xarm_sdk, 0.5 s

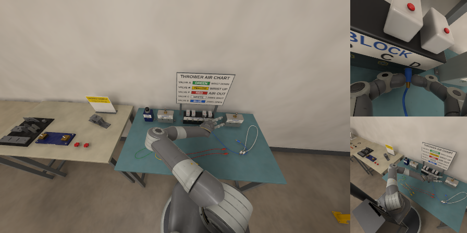R 719 -83 47, 74 -30 -60, 2 -88 47, 8, tips 0 -17 157, 30 126 156, 0 14 160, -30 126 156. Base. Head 6 49. Camera 18 165 916, 66 7 -75, 10 -99 0
arm.set_servo_cartesian([718.8, -82.9, 47.3, 142.0, -40.6, 28.1])
arm.set_gripper_position(44)
arm.move_thumb(0.0, -17.3, 157.4)
arm.move_index(30.3, 125.9, 155.9)
arm.move_middle(0.0, 13.8, 159.7)
arm.move_ring(-30.3, 126.2, 155.6)
base.move(0.0, 0.0, 0.0)
head.move(5.9, 48.7)

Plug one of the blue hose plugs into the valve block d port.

arm.set_servo_cartesian([719.9, -83.0, 47.3, 142.0, -40.6, 28.2])
arm.set_gripper_position(119)
arm.move_thumb(0.0, -23.7, 157.4)
arm.move_index(30.3, 124.8, 156.9)
arm.move_middle(0.0, 20.6, 159.7)
arm.move_ring(-30.3, 125.2, 156.6)
base.move(-0.1, 0.0, 0.0)
head.move(5.7, 48.7)
